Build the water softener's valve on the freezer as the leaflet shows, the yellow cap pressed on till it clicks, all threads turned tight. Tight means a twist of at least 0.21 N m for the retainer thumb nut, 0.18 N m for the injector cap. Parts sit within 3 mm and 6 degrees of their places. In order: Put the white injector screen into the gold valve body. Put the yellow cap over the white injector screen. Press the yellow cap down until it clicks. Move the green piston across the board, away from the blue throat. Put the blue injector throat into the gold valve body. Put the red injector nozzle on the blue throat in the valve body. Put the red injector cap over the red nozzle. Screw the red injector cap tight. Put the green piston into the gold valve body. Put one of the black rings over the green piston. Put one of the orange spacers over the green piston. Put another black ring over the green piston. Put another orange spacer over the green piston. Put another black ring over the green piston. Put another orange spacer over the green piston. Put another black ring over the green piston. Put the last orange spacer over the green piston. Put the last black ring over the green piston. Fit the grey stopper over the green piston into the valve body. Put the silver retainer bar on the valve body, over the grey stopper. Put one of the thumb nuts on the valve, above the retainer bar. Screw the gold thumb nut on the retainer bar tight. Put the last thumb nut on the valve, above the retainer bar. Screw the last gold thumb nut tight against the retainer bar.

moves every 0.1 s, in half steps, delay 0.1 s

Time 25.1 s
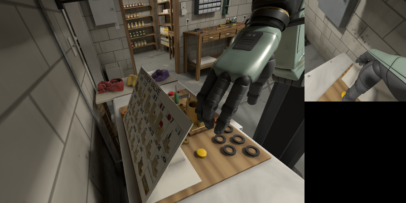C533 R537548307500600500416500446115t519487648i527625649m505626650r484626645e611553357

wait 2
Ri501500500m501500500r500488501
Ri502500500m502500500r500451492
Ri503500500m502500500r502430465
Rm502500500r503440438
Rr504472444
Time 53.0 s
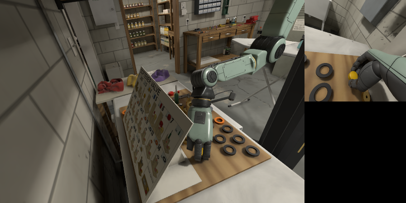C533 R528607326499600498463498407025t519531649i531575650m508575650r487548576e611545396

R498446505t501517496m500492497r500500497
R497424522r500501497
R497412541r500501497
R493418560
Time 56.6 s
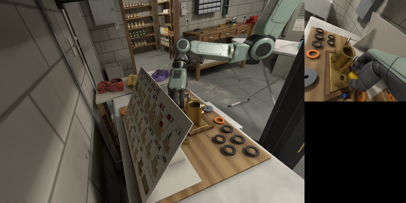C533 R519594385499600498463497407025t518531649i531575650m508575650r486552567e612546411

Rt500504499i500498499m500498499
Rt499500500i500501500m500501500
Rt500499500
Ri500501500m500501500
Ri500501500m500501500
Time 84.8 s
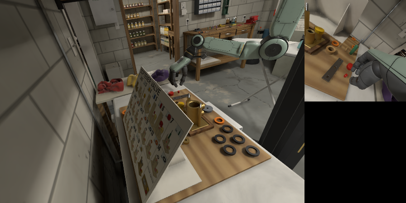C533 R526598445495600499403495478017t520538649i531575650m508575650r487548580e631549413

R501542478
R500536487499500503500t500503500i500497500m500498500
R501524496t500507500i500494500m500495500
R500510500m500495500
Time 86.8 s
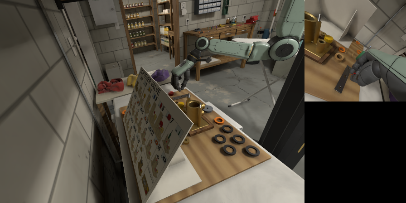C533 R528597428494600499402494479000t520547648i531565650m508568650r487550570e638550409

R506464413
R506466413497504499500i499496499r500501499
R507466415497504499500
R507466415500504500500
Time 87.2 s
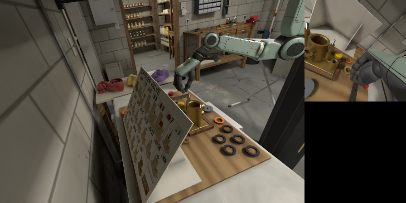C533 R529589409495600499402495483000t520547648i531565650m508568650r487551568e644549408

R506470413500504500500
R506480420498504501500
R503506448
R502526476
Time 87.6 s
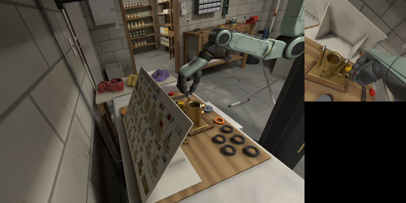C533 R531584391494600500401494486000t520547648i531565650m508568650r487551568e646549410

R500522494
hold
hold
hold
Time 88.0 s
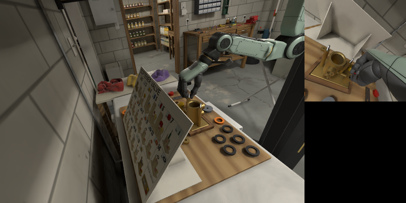C533 R531587389494600499401494486000t520547648i531565650m508568650r487551568e647549410

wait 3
R501504497
R501510496
R501514497
R502512499
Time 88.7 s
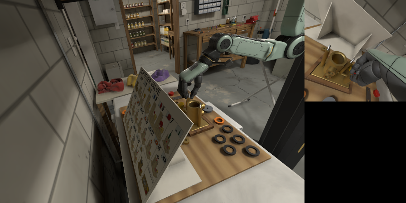C533 R531588389494600499401494486000t520547648i531565650m508568650r487551568e647549410

R500506500
R500502500499500498500
hold
hold
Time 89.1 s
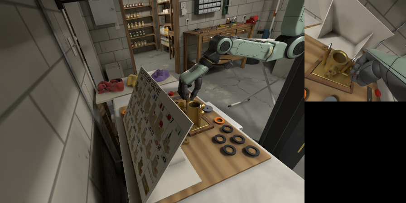C533 R531590389495600499401495486000t520547648i531565650m508568650r487551568e647549410

Rt500507498i499497499m500496498
Rt500502499i500499499m500499499
Rt500499500i500501500m500501500
hold
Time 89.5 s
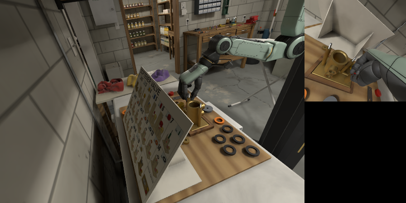C533 R531590389495600499401495486001t520547648i531565649m508568650r487551568e647549410

Rt500499500i500501500m500501500
Rt500499500i500501500m500501500
Rt500497500i500504500m500503500
Rt500493500i500509500m500507500r500499503
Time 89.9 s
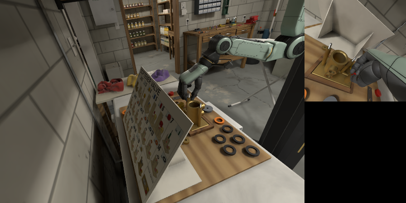C533 R531590389495600499401495486004t520545649i531567650m507570650r487551568e647549410

Rr500498507
Ri500505500m500503500r500497508
Ri500501500m501499500r500498508
hold
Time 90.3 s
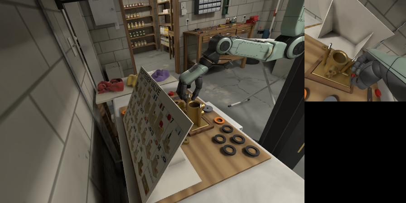C533 R531590389495600499401495486017t520539649i531575650m508576650r487549575e647549410

Rr500500503
Rr500500502
hold
R501496502
R499480504
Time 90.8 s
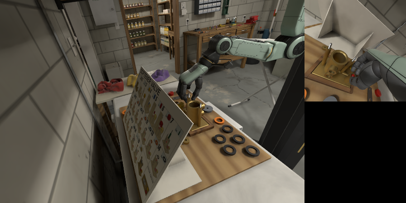C533 R531590389495600499401495486017t520539648i531575650m508575650r487548580e647549410

R496468512500502500500t500497500i500502500m500502500
R488482534502510499500t500494500i500505500m500506500
R482504557502522499500t500491500i500509500m500509500
R477518576499528498500t500490500i500510500m500510500
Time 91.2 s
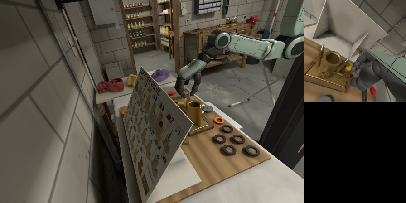C533 R529586394495600500400495492024t520535649i531578650m509578650r487548580e645549410

R475522587499530498500
R474524591502530499500
R474524591502532499500
R474524591502532499500
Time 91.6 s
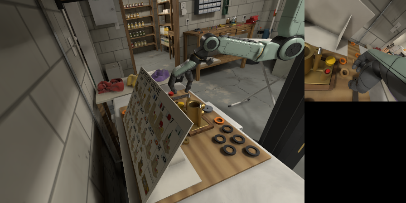C533 R524591414496600500401497515041t520527648i531586650m509587650r487548580e642550409

R474522591502532499500
R475520587502530499500
R476520578502526499500
R482516559502520499500
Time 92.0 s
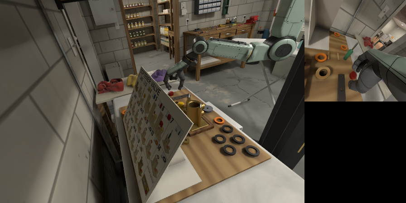C533 R518596433498600500407498537041t520526648i531586650m509587650r487548580e634549410

R488510538502514499500
R496504518
hold
hold
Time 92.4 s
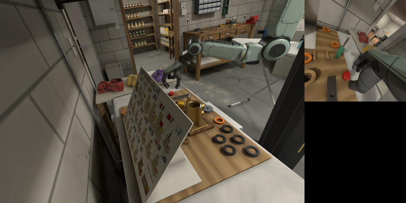C533 R516598441498600501411498545041t520526648i531586650m509587650r487548580e629549411

hold
hold
R492512494
R488524489501502502500
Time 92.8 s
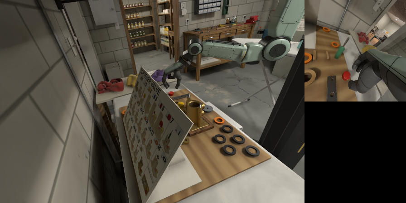C533 R516598440498600501411498545041t520526648i531586650m509587650r487548580e629549411

R488532489
R490532491
R496528493
R499524498t500502500i500499500m500498500
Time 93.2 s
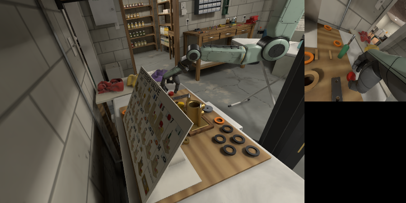C533 R513605438498600501411497546041t520526648i531586650m509587650r487548580e628549411

R500516500t500505500i500496500m500495500
R500506500
Rt500505500i500496500m500495500
Rt500505500i500496500m500495500
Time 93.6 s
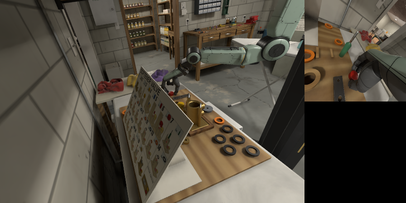C533 R513607438497600501411497545035t519528649i531583650m509582650r487548580e628549411

Rt500505500i500496500m500495500
Rt500506500i500496501m500495500
Rt500507499i500496500m500495500
Rt500503499i500495500m500499500
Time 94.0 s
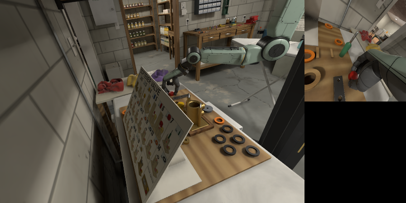C533 R513607438498600501411497545029t519529650i531578650m509577650r487548580e628549411

Rt500503499i500494500
hold
R500502500t501508499i499499499m499497499
R500496500t501514497i499498498m499494498r500501497
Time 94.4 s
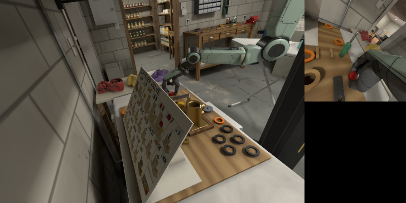C533 R513607438498600501411497545028t519528649i531574651m509576650r487548580e628549411

R502480495t502520495i499495497m499492497r500500496
R506462485500502500500t501518496i499492498m500492497
R515458457500506500500t501516496m500491497r500500497
R524462428500508500500r500500497
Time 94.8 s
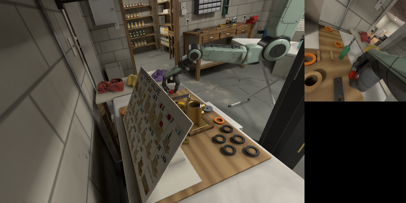C533 R514602435497600501412497547025t520532649i531576650m508576650r487548576e629549411

R526464417500510500500r500500497
R528464416500510500500r500501497
R526464417499510498500r500501497
R526464417499510498500
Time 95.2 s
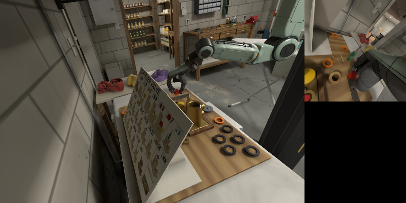C533 R520593417497600502416496553025t520531649i531575650m508576650r487549572e635550409

R528464414499510498500r500501497
R528466414497510499500
R526470417497510499500
R525480424499510498500r500501498
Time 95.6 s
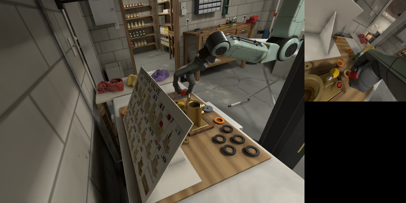C533 R527586398497600502420496560025t520531649i531575650m508576650r487550569e635550408

R516506448499506498500
R506528475
R502522493
hold
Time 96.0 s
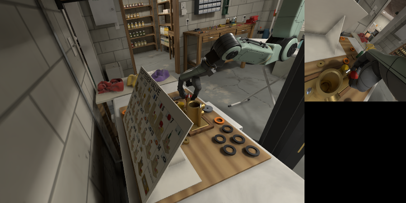C533 R530588389498600502422496563025t520531649i531575650m508576650r487551567e634549407

R500500500
hold
hold
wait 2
R499508503
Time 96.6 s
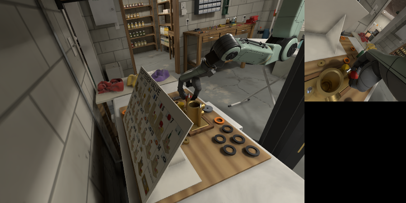C533 R530588389498600502422497563025t520531649i531575650m508576650r487551567e634549407

R499516504
R501520502
R500520500498500501500t500516496i498492497r500501500
R500512500
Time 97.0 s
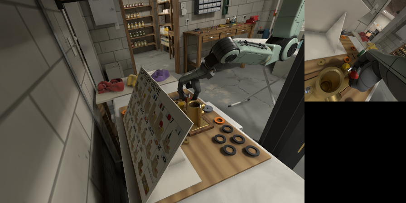C533 R530591389498600502422497563025t520531649i531575650m508576650r487551567e634549408

hold
hold
R500502500500524500500
R500502500499548498500
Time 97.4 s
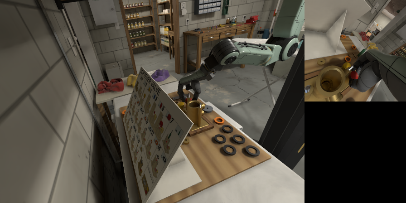C533 R530592389497600501422497563025t519531649i530575649m508575650r487552567e635549408

R498502501501556497500
R500502500502552499500t501512498i499495499m500494498
R500500500500532500500t501504499i500498499m500498499
Rt501500500i500501500m500501500
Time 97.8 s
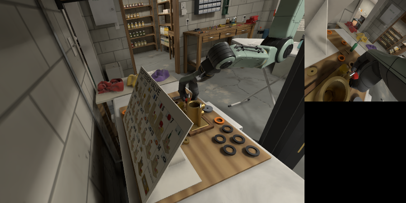C533 R530592390498600502452497588025t518531649i530575649m508575650r487552567e625549402

Rt501500500
Rt501500500i500501500m500501500
Rt500499500i500501500m500501500
Rt500497500i500503500m500503500
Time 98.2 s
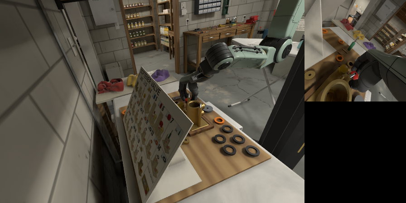C533 R530592390498600502456498590028t518529649i531576649m508577650r487552567e624548402

Rt501495500i500508500m500508500r500498503
Rt501497500r500497507
Rt501500500m500504500r500497508
Rt500503500r500498508
